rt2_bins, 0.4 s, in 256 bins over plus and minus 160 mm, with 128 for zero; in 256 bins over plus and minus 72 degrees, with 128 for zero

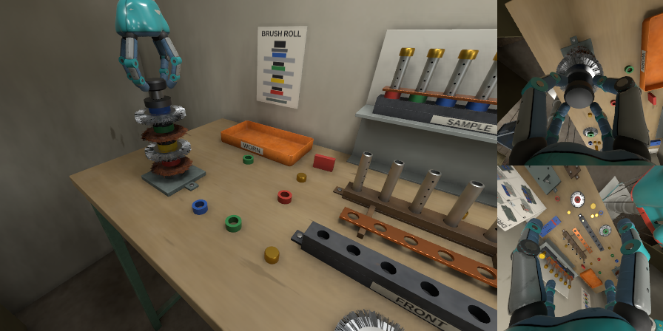R 354 -270 558, 0 0 -100, 0 100 0, 126, tips 0 -73 123, 72 0 123, 0 72 123, -72 0 123. L 462 409 224, -1 -1 -100, 96 29 -2, 52, tips 0 33 123, 33 0 123, 0 -32 123, -32 0 123. Base. Head 28 31. Camera 156 42 305, 75 40 -52, 47 -88 0

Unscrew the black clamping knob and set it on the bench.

0 128 128 128 128 128 128 0 128 128 128 128 128 128 128 128 128 128 128 128 128 128 128 128 127 38 149 128 128 128 128 128 128 128 128 128 128 128 128 128 128 128 128 128
